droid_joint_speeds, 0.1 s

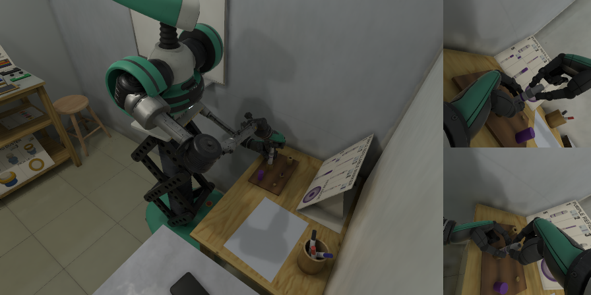R joints 68 11 -96 90 38 -46 43, 413 168 135, 4 5 -100, 61 79 7, 7, tips 16 28 125, 16 57 126, 6 45 69, -10 42 62, -22 41 56. L joints -22 5 0 88 -21 30 113, 412 172 82, 66 -76 0, -76 -66 1, 15, tips 15 -29 124, 25 -58 126, 6 -59 125, -10 -43 56, -22 -42 51. Torso joints 320. Base. Camera 588 -732 916, -33 68 -66, 89 45 1

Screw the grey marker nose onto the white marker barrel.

[0.00, 0.00, 0.00, 0.00, 0.00, 0.00, 0.00, 0.87, 0.002, -0.025, -0.001, -0.004, 0.024, 0.001, 0.000, 0.000, 0.000, 0.000, 0.000, 0.000, 0.000, 0.000, 0.000, 0.00, 0.00, 0.00, 0.00, 0.00, 0.00, 0.00, 1.00, 0.000, 0.000, 0.000, 0.000, 0.000, 0.000, 0.000, 0.000, 0.000, 0.000, 0.000, 0.000, 0.000, 0.000, 0.000, 0.000, 0.000, 0.000, 0.00]
